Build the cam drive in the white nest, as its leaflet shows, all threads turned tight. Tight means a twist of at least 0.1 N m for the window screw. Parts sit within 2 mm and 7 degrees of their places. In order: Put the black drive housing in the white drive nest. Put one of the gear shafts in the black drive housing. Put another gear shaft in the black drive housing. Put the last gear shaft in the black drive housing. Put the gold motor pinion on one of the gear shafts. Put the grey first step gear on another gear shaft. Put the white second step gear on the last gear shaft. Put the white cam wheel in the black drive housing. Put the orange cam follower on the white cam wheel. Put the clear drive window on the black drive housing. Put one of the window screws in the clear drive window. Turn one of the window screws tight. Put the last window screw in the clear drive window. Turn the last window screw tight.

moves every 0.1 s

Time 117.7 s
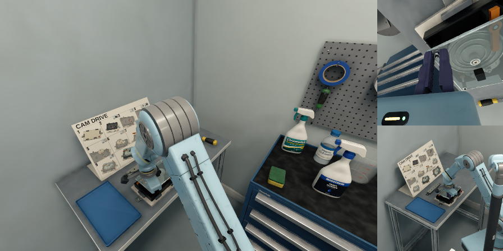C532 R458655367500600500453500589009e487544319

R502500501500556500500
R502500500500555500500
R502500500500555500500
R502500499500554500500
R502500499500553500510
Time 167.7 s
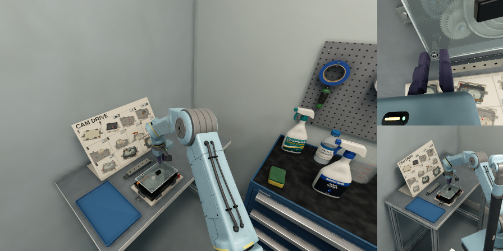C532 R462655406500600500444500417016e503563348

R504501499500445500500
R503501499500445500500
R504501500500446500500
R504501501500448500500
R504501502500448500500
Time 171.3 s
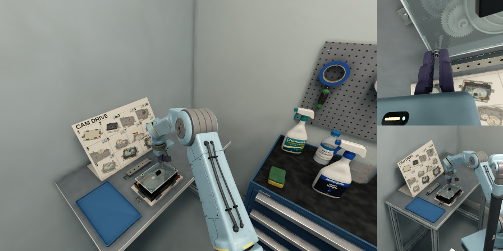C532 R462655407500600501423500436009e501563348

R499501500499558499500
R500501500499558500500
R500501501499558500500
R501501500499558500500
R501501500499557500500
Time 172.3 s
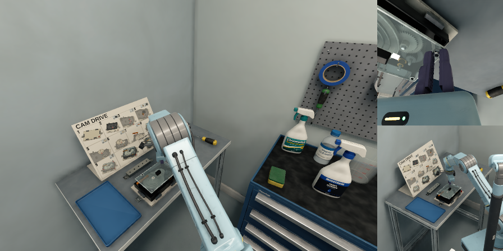C532 R463655409501600500493500600009e484564340

R501501498500557500500
R501501498500557500500
R501501498500557500500
R501501498500552500510
R500501498500530500507
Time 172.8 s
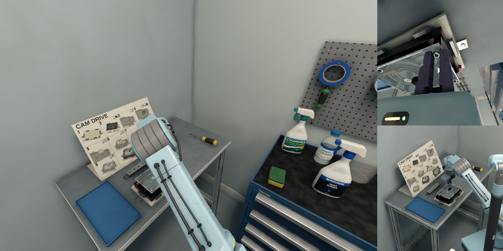C532 R465655409501600500578499563010e474567336

R500501499500510500500
hold
hold
R501501500
R501501501499494500500
R500501502499474500500
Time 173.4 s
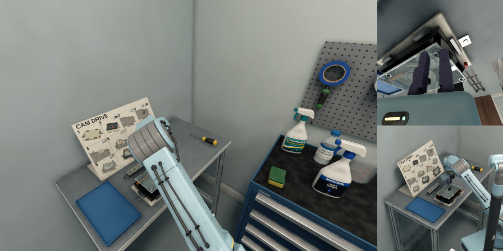C532 R465655409501600500586500551016e474568336

R499501503500453500500
R498501503501443500500
R496501502500442500500
R496501501500442500500
R497501500500442500500
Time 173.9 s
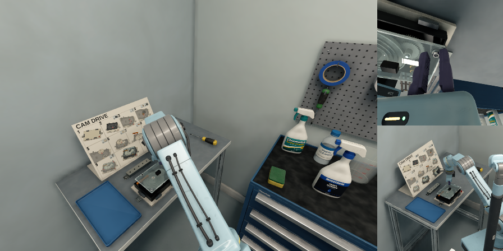C532 R463655410501600500504500600016e482565340

R497501499500443500500
R497501499500442500500
R498501499500443500500
R498501498500443500500
R498501497500442500500e519498508
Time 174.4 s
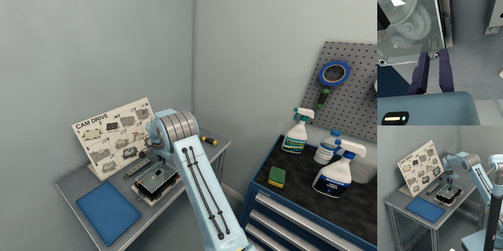C532 R462655409501600500413501550017e491563344

R499501497500442500500
R499501496500442500500
R500501496500443500500
R501501496500443500500
R502501497500442500500
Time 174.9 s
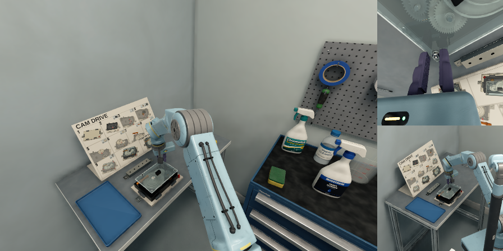C532 R462655407501600500416500446016e500563347

R503501497500444500500
R504501498500445500500
R504501499500446500500
R504501500500445500500
R504501500500446500500
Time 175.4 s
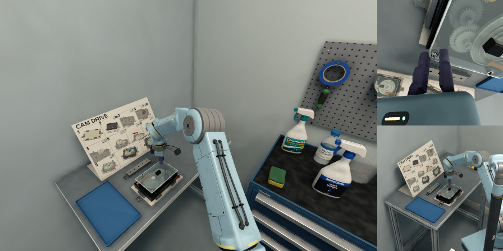C532 R463655406500600500505500400016e508564351

R504501501500448500500
R503501502500448500500
R503501502500448500500
R503501502500447500500e514509509
R502501503499448500500
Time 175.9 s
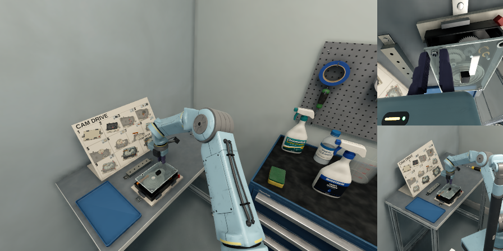C532 R465655406500600500587500450016e516567354

R502501504499448500500e518515512
R500501503500446500500e527524517
R500501503500452500500e527529518
R500501502500473500500
hold
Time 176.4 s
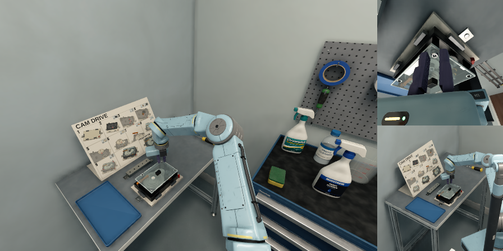C532 R465655408500600500596500529016e526577361

hold
R499501500
R498501499500500500483
hold
hold
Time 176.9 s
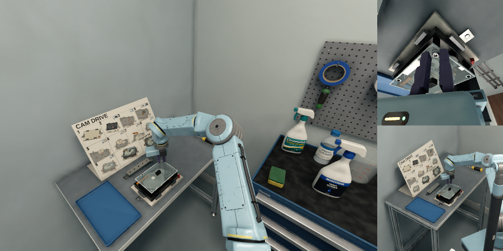C532 R464655408500600500595500531014e526577361

hold
R500501500500504500500
R500501499499523500500e487488493
R499501498499544500500e473474484
R499501498500553499500e472475482
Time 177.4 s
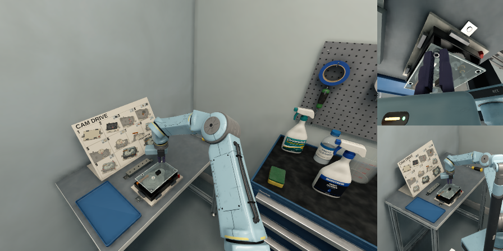C532 R464655408500600499600500498009e520571358

R499501498501553499500
R499501498500553500500
R499501498500552500500
R499501499500553499500
R499501499500553499500
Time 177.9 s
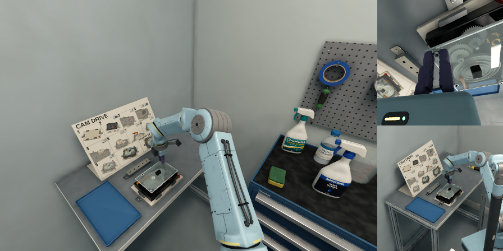C532 R464655407500600500553500415009e512566353

R499501499500553500500
R498501499500553500500
R498501500499555499500
R499501500499555499500
R499501500500555499500
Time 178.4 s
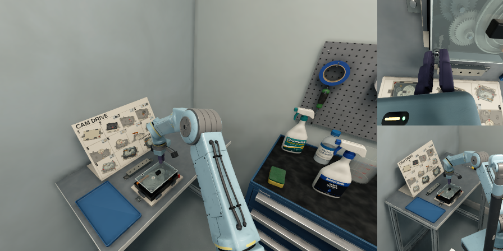C532 R463655407500600500455500411009e505563349

R499501500500556500500
R499501500499557500500
R500501500499557500500
R500501501499558500500
R500501500499558500500
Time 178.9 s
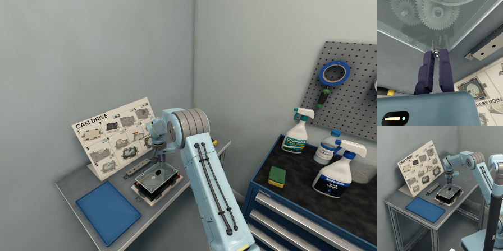C532 R462655408500600501400500496009e496562345

R501501500499558500500e486502495
R501501500499558500500
R501501500498558500500
R502501500499558500500
R502501500499558500500
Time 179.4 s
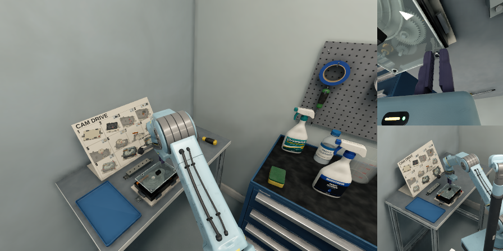C532 R463655409500600500451500587009e488563342

R503501499499558500500
R503501499499558499500
R503501498499557499500
R502501497500558500500
R502502497500558500500
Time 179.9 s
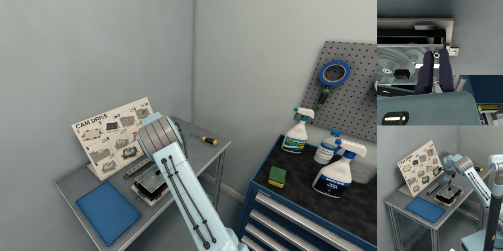C532 R464655409501600500554500584010e478566337

R501501497500553500500
R500501498500530500500
R499501499500510500500
hold
hold
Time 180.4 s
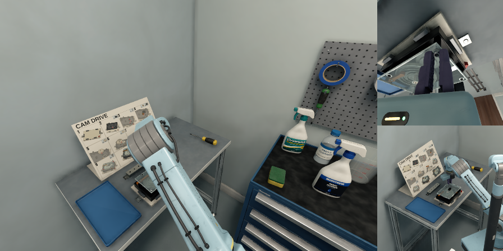C532 R465654408501600500588499548009e473568335

R500501499500522500500
R500501498500543500500
R499501497500551500500e484509494
R499501498500549500500
R499501498500530500500
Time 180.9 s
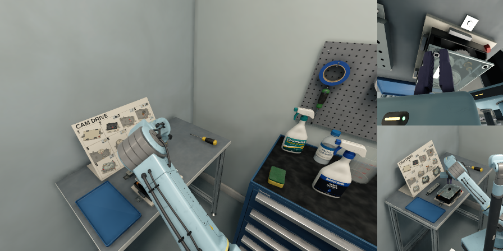C532 R465654408500600500599500490010e467571332

R500501499500511500500
hold
hold
R500502499499510500500
R501503499499521499500
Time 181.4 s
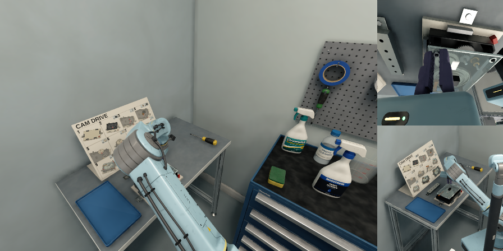C532 R464654407500600500594500466009e464574331

R500503499500524499500
R501503499500524499500
R501503499500524499500
R501503500500520499500
R500503500500510499500
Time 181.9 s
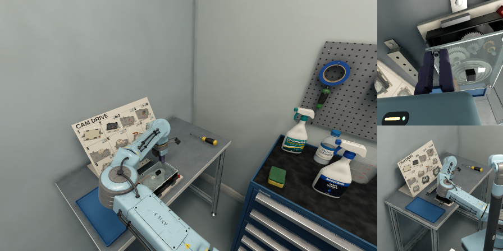C532 R464654407500600501571500430010e448601327

R501503500
hold
hold
R501503500499500500510
R501503500499500500507
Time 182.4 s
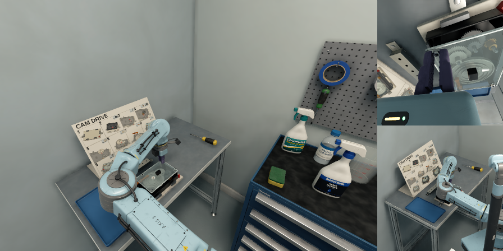C532 R464654407501600500569500428011e447603327

hold
hold
R501498500e499505500
R501488500e499504499
R501474500e501498500
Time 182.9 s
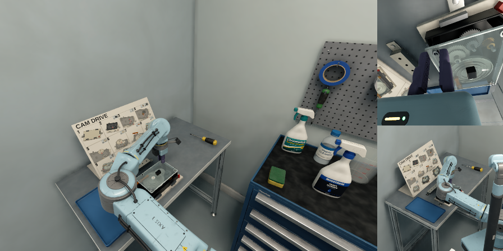C532 R464652407501600500569499428016e447604327

R501461500e504494504
R501459500e504495503
R500468500e504495504
R500480500500500500500e503496503
R501492501e502499502
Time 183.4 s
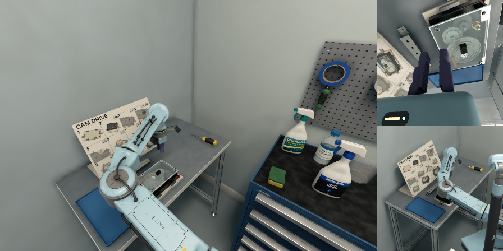C532 R464636407501600500569500428016e448602329

hold
hold
hold
hold
hold
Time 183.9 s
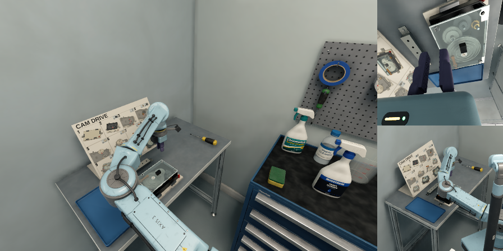C532 R465634407501600500569500428016e449602329

hold
hold
hold
hold
hold
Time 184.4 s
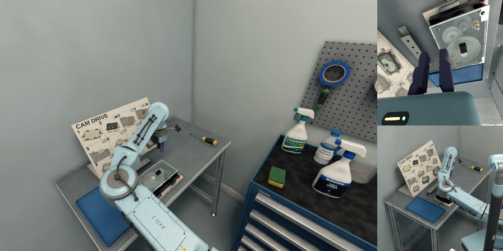C532 R465634407501600500569500428016e449602329

done
